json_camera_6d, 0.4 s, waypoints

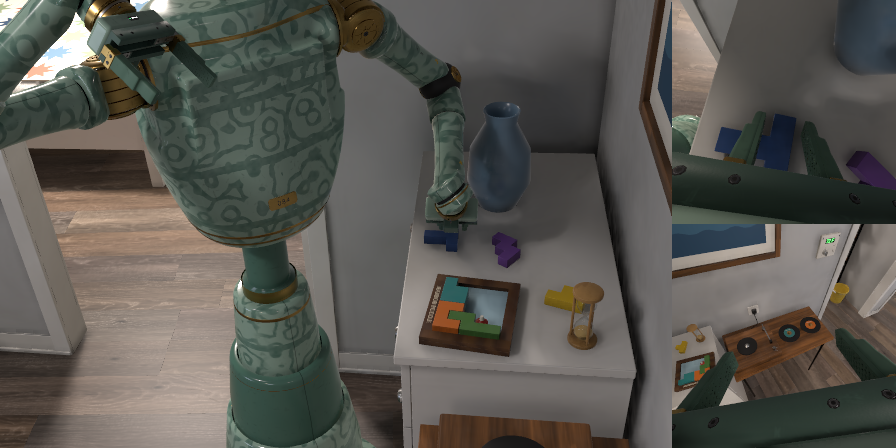R -209 -187 1096, 71 69 -15, -48 32 -82, 110. L 268 2 1876, 16 32 94, 98 4 -18, 41. Base. Camera 1118, -7 -82 -57
{"right": {"position": [-0.209, -0.187, 1.096], "rotation": [0.520, -0.650, -0.554, -0.477, 0.316, -0.820], "gripper": 0.110}, "left": {"position": [0.268, 0.002, 1.876], "rotation": [0.091, -0.948, 0.304, 0.983, 0.037, -0.181], "gripper": 0.041}, "base": [0.000, 0.000, 0.000]}

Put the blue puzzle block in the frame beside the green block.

{"right": {"position": [-0.209, -0.186, 1.095], "rotation": [0.520, -0.650, -0.554, -0.477, 0.316, -0.820], "gripper": 0.110}, "left": {"position": [0.270, 0.006, 1.883], "rotation": [0.091, -0.948, 0.306, 0.982, 0.036, -0.183], "gripper": 0.041}, "base": [0.000, 0.000, 0.000]}
